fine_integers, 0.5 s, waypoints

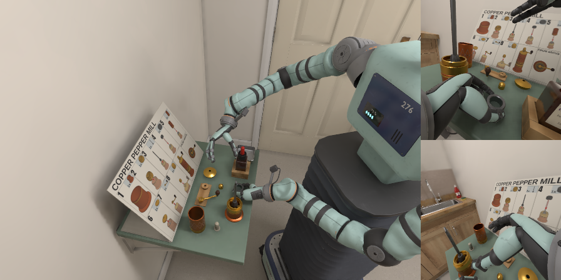R 457 -164 1033, -7 82 -57, 100 9 0, 70, tips 12 -2 104, 20 80 106, 5 81 105. L 403 -134 867, 28 -77 -57, -94 -34 0, 21, tips 13 -15 104, 13 -61 105, 5 -37 56. Base. Camera 595 397 1686, -12 -70 -70, -98 20 -3
45734,-16355,103312,-15557,-17072,-8114,6975,1231,-209,10427,1967,7997,10581,532,8056,10538,40316,-13429,86700,19644,-13709,10197,2138,1270,-1486,10424,1345,-6105,10503,514,-3663,5596,0,0,0

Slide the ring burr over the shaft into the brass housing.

45732,-16348,103315,-15555,-17071,-8117,6985,1238,-199,10430,1963,8016,10578,527,8076,10538,39687,-12940,91981,19585,-13792,10140,660,1389,-3112,10110,1492,-4563,10135,516,-3765,5250,-6,0,0
